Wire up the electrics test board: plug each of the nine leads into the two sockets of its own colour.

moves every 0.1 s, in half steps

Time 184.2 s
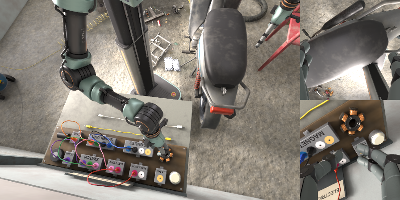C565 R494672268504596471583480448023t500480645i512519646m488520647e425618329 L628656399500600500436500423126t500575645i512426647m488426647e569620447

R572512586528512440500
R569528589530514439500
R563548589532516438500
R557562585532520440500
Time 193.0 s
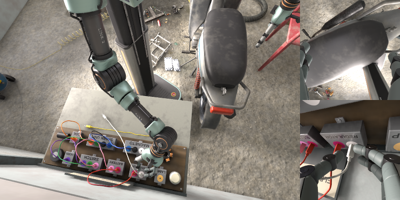C565 R479691248455576453587526459020t500480645i512515646m488520647e452625331 L628656399500600500436500423126t500575645i512426647m488426647e569620447

R508436553520482503500i500505501
R488430573537468507500i500503501
R467430590551456510500
R447442596561452513500
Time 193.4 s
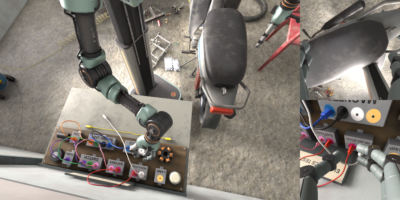C565 R475678264462586466592538491022t500480645i512519647m488519647e438624334 L628656399499600500436500423126t500575645i512426647m488426647e569620447

R434452595563450514500
R422466593563452514500
R415478591565454513500
R409490587565456513500
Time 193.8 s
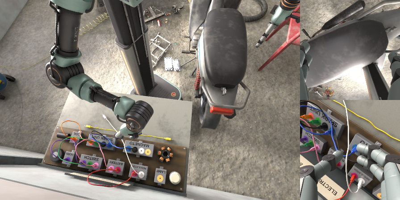C565 R460672284461592493583538541022t500480645i512519647m488519647e416613328 L628656399500600500436500423126t500575645i512426647m488426647e569620447

R404500583566456511500
R400514580568460508500
R400526574567464506500
R403540566567466502500
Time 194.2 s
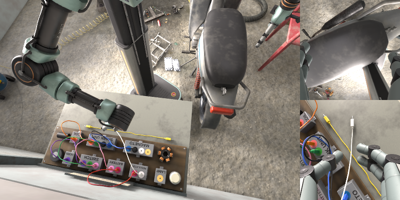C565 R439675301454585524564513576022t500480645i512519647m488519647e402598323 L628656399500600500436500423126t500575645i512426647m488426647e569620447

R403556559566468500500
R414572549563472497500
R428582541560476494500
R449582529551480493500
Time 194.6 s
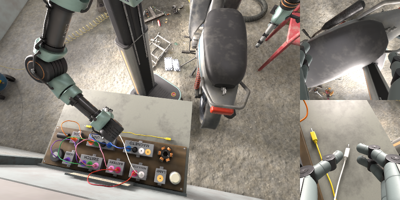C565 R422691311450570550548474584022t500480645i512519647m488519647e404605330 L627656399500600500436500423126t500575645i512426647m488426647e569620447

R469572519538486494500
R486554508522490496500
R495536504510494498500
R499518503
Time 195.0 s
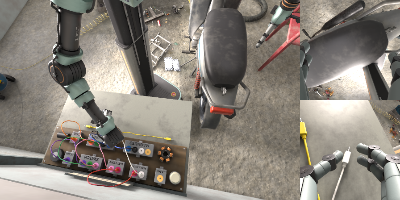C565 R420701313448563558543460581022t500480645i512519647m488519647e416615332 L628656398500600500436500423126t500575645i512426647m488426647e569620447

R498506501
hold
R498498501500500500500
hold
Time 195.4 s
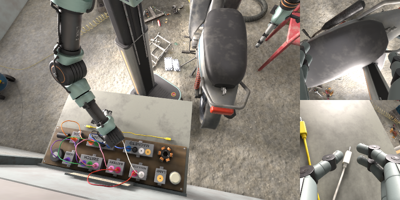C565 R419702313448563558542460581022t500480645i512519647m488519647e417615333 L627656399500600500436500423126t500575645i512426647m488426647e569620447

R501500502t500502501i500497500m500497500
R501508502t500504501i500495500m500494500
R499520503499502498500t500505500i500495500
R498522501t500506500i500495500m500494500
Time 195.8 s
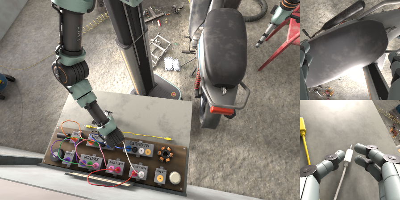C565 R419704313449563558543460581014t500484646i512515647m488514647e418616332 L628656399500600500436500423126t500575645i512426647m488426647e569620447

R498518501497502499500t500506500i500495500m500494500
R500512500t500506500i500495500m500494500
R499506503t500506500i500494500m500494500
Rt500499500i500494500m500499499
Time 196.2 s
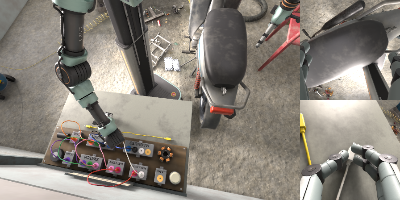C565 R419706313449564558543461581004t500490646i512509647m488512648e420617332 L628656399500600500436500423126t500575645i512426647m488426647e569620447

R500504504t500499500i500494500
Rt500509496i500494497m500489496
Rt500520490i500488493m500481492
Rt500528483i500482488m500473487
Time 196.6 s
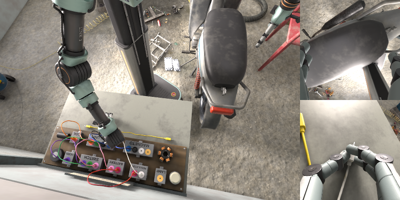C565 R419707313449564558543461581000t500493644i512501644m488512648e420617332 L628656399500600500436500423126t500575645i512426647m488426647e569620447

Rt500526484i500485491m500472486
Rt500524486
Rt500523486i500489494m500471485
hold
hold
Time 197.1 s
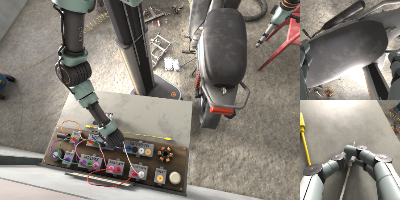C565 R419707313449564558543461581000t500494644i512499642m488513648e420617332 L628656399500600500436500423126t500575645i512426647m488426647e569620447

R499484503
R501466502494500502500
R500448500480500508500t500520489i500491495m500472486
R503438501465502514500t500515492i500495497m500477489
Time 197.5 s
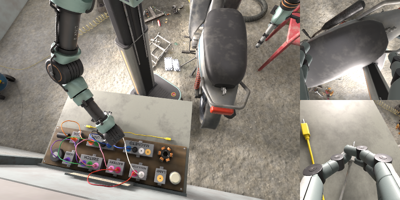C565 R420701313448567553544467584000t500494644i512499642m488513648e414614334 L628656398500600500436500423126t500575645i512426647m488426647e569620447

R509426501454504514500t500509496i500499500m500481492
R516418496447504512500t500512494i500497498m500479490
R528412489443508509500t500510496i500498499m500481492
R543406479439512503500t500513494i500496498m500479491
